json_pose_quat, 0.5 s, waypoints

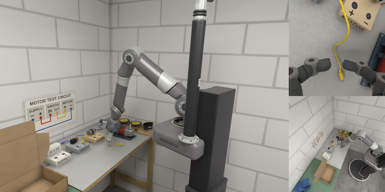R 631 89 939, 41 -8 -91, 58 -74 33, 22, tips 0 -24 157, 30 125 157, 0 21 160, -30 122 159. Base. Camera -461 848 1561, 69 -69 -22, -71 -71 3
{"arm": {"position": [0.631, 0.089, 0.939], "rotation": [0.112, 0.916, 0.340, 0.184], "gripper": 0.022, "thumb": [0.000, -0.024, 0.157], "index": [0.030, 0.125, 0.157], "middle": [0.000, 0.021, 0.160], "ring": [-0.030, 0.122, 0.159]}, "base": [0.000, 0.000, 0.000]}

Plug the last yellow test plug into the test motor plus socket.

{"arm": {"position": [0.614, 0.022, 0.919], "rotation": [0.052, 0.858, 0.510, -0.021], "thumb": [0.000, -0.024, 0.158], "ring": [-0.030, 0.125, 0.157]}}
